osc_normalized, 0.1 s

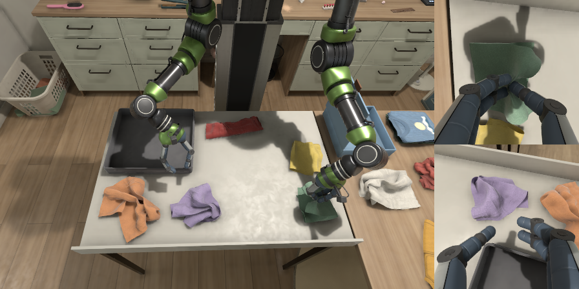R 409 -269 100, 64 17 -75, 32 -95 6, 32, tips 0 -25 145, 12 24 146, -12 24 147. L 521 212 68, 14 0 -99, -1 -100 0, 0, tips 0 12 144, 12 -2 145, -12 -3 146. Base. Camera 828 -177 868, -55 5 -83, 4 100 3

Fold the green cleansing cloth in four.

[0.000, 0.000, 0.000, 0.000, 0.000, 0.000, 0.49, 0.000, 0.000, 0.000, 0.000, 0.000, 0.000, 0.000, 0.000, 0.000, 0.003, -0.012, -0.016, 0.003, 0.008, -0.001, 1.00, 0.000, 0.000, 0.000, 0.000, 0.000, 0.000, 0.000, 0.000, 0.000, 0.000, 0.000, 0.000]
